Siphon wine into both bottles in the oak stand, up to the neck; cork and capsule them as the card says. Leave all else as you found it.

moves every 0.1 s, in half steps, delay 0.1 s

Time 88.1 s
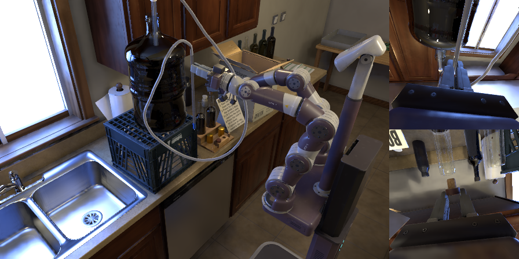C536 R523702633424534555441501419027e620658563 L502622519415483549450500414009e610649458

hold
hold
hold
hold
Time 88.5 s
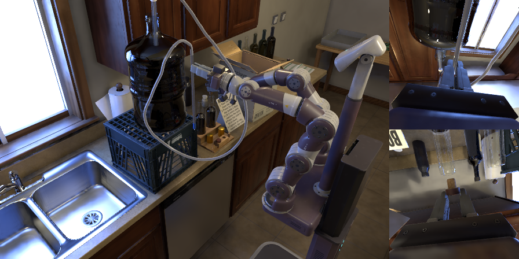C536 R523702633424534555441501419027e620658563 L502622519415483549450500414009e610649458

hold
R506502501498502501500
R507508503
R507514503
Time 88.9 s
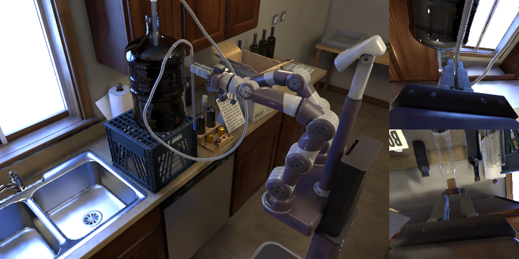C536 R524703633424534556441500420027e620658563 L502622519415483549450500414009e610649458

R503516500
R502520499
R503524498
R502522499
